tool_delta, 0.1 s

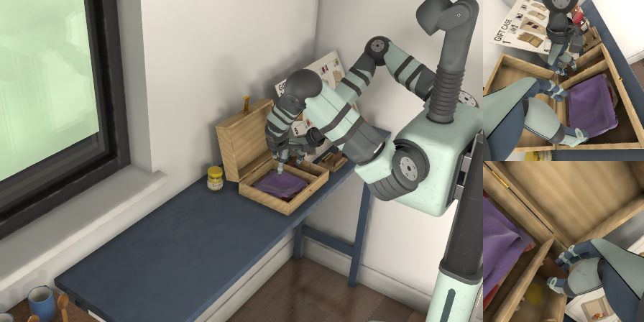R 202 1073 1704, -11 99 6, -74 -12 66, 20, tips 13 23 104, 20 56 105, 5 55 105, -9 34 55. L 146 988 1538, 1 100 -1, -14 -1 -99, 62, tips 12 -2 104, 20 -76 105, 5 -77 105, -9 -34 55. Base. Camera 1119, 1 54 84, 100 -2 0

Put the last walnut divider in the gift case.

R500501488500500500501t500500500i501501499m500500500r500500500 L500500500500500500499t500499500i500501500m500500500r500500500 B500500500
